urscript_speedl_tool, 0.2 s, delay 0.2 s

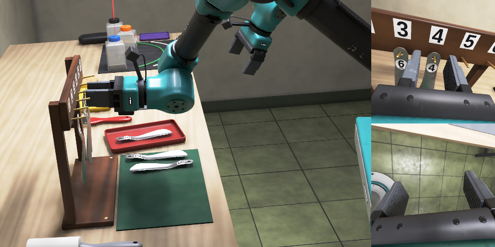R 134 548 1719, -45 87 18, -31 -34 89, 94. L -237 477 1303, -100 -6 -7, -7 0 100, 41. Camera 1512, -2 40 92, 100 6 0

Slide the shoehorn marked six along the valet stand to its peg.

speedl(in_tool([0.000, 0.000, 0.000, 0.00, 0.00, 0.00]), a=5) # right
rq_move(0) # right
speedl(in_tool([0.014, -0.039, -0.061, 0.00, 0.00, 0.00]), a=5) # left
rq_move(145) # left
